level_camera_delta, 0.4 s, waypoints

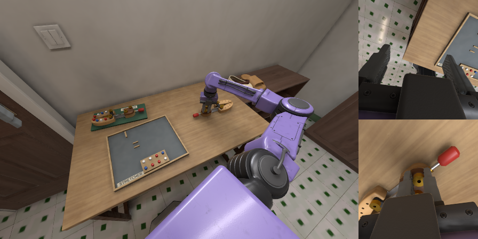R 169 532 545, 0 100 0, -99 0 11, 20. L -533 277 198, 0 100 0, 78 0 63, 94. Base. Head -39 49. Camera 593, 0 75 66, 100 0 0

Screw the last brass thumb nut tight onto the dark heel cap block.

R496501503500620500480 L500500500 B500500500 E503500
